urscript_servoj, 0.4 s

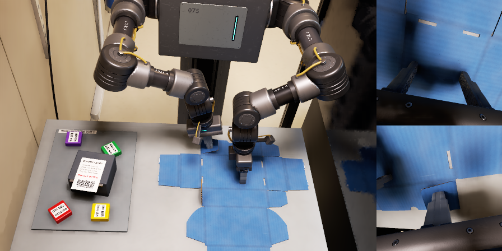R joints 97 5 -109 113 -56 -3 13, 403 26 29, -2 25 -97, 6 -97 -25, 0. L joints 101 12 -120 103 -67 5 93, 487 136 16, 0 10 -99, 100 6 0, 76. Torso joints 724. Base. Camera 1313 -53 1191, -65 0 -76, -6 100 5
servoj([1.6936, 0.0798, -1.9107, 1.9642, -0.9737, -0.0607, 0.2204]) # right
rq_move(255) # right
servoj([1.7702, 0.2026, -2.0885, 1.7992, -1.1681, 0.0924, 1.6155]) # left
rq_move(79) # left
set_torso([0.724])
set_base([0.000, 0.000, 0.0000])

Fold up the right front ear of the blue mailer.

servoj([1.6501, 0.1146, -1.9189, 1.9655, -0.9306, -0.1053, 0.1711]) # right
servoj([1.7573, 0.1981, -2.0961, 1.7874, -1.1628, 0.0845, 1.6107]) # left
set_base([0.000, 0.000, -0.0004])
